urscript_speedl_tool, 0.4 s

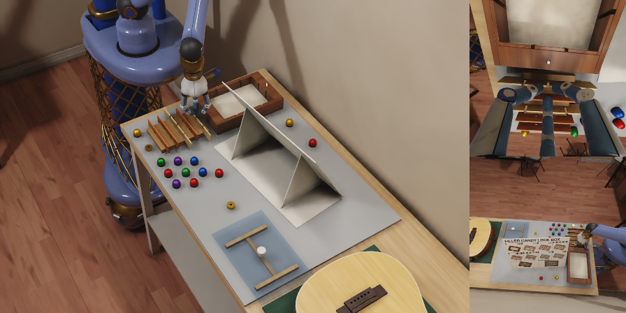R -133 1359 1473, 1 100 1, 9 1 -100, 17, tips 0 -17 147, 14 8 146, -14 8 146. Base. Camera 1441, 0 73 68, 100 0 0

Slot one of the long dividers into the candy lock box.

speedl(in_tool([0.003, 0.003, 0.006, 0.00, -0.01, 0.14]), a=5)
rq_move(225)
set_thumb([0.000, 0.000, 0.000])
set_index([0.000, 0.000, 0.000])
set_middle([0.000, 0.000, 0.000])
set_base([0.000, 0.000, 0.000])
